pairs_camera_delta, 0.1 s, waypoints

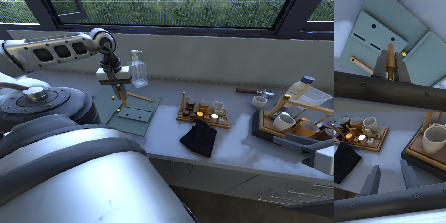R 377 88 359, -19 -16 97, 97 -16 16, 41. L -196 -67 489, 0 70 72, -99 9 -9, 15. Base. Head 48 45. Camera 440, 0 -71 -71

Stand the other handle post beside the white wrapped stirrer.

R: position x=+0 y=+0 z=+0 rotation rx=+0.2 ry=-0.1 rz=+0.1 | L: position x=+54 y=-35 z=-34 rotation rx=-0.4 ry=+0.0 rz=-0.1 grip=-8 | base forward=+0 left=+0 turn_left=+0.0 | head pan=-0.3 tilt=-0.3
